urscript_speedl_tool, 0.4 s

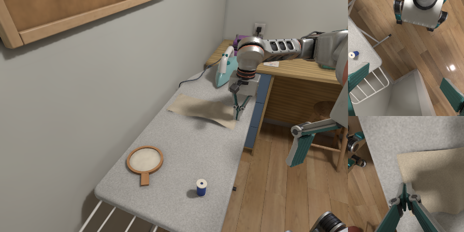R 235 525 690, -2 100 1, -90 -2 43, 1. L 206 267 151, 0 100 0, 35 0 -93, 144. Camera 1422, -2 60 80, 100 4 0

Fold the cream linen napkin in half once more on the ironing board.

speedl(in_tool([-0.002, 0.038, -0.016, -0.03, 0.00, 0.02]), a=5) # right
rq_move(182) # right
speedl(in_tool([0.000, 0.000, 0.000, 0.00, 0.00, 0.00]), a=5) # left
rq_move(0) # left
